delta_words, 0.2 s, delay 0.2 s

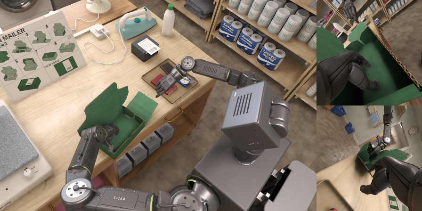R 95 1010 753, -44 90 0, -56 -28 -78, 26, tips 13 13 104, 13 66 105, 5 36 62, -8 34 55, -18 33 50. L -118 1070 529, 0 100 1, -49 1 -87, 33, tips 13 -7 104, 12 -68 105, 6 -37 62, -8 -34 55, -18 -33 49. Base. Camera 1945, 7 83 56, 100 -9 0

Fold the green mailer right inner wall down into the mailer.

R left 26 down 24 near 27 tipnear 1 ccw 2 tipleft 5 close 1t501500500i500500500m500500500r500500500l500500500 L right 1 down 11 near 1 tipaway 0 open 8t500505500i500493500m500500500r500500500l500500500 B500500500
